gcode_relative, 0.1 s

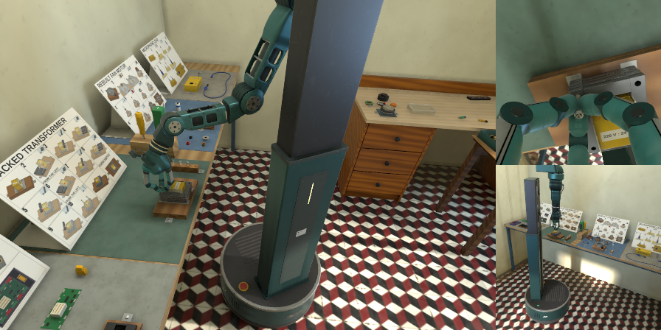R 50 472 884, 0 0 -100, 27 -96 0, 1, tips 0 -9 151, 8 5 151, -7 4 151. Base. Camera -741 539 1573, 71 -36 -61, -42 -91 4

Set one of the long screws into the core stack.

G91 G1 X0.0 Y0.0 Z-2.5 A0.0 B0.0 C0.0 S0.0
